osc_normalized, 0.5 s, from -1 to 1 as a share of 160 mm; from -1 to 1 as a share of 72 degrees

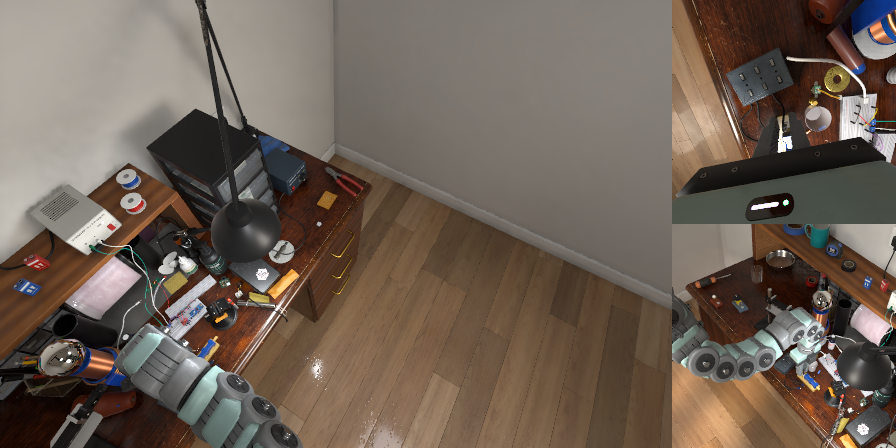R 266 431 33, -5 1 -100, 26 97 0, 19. Base. Camera 285 20 979, 49 15 -86, 29 -96 0

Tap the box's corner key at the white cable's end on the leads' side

[-0.065, 0.023, 0.267, 0.070, 0.097, -0.128, 1.00, 0.000, 0.000, 0.000]
